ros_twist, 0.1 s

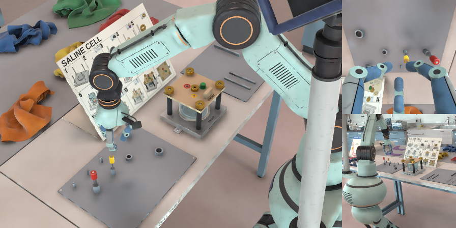R 465 276 145, 0 -1 -100, 50 87 0, 28, tips 0 -22 146, 19 11 146, -20 11 146. Base. Camera -181 870 1100, 43 -57 -70, -80 -60 -1

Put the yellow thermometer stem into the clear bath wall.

twist: {linear: {x: 0.007, y: 0.055, z: -0.089}, angular: {x: 0.00, y: 0.00, z: 0.00}}
gripper: {position: 0.029}
thumb: {thumb_x: 0.000, thumb_y: 0.000, thumb_z: 0.000}
index: {index_x: 0.000, index_y: 0.000, index_z: 0.000}
middle: {middle_x: 0.000, middle_y: 0.000, middle_z: 0.000}
cmd_vel: {linear: {x: 0.000, y: 0.000}, angular: {z: 0.00}}
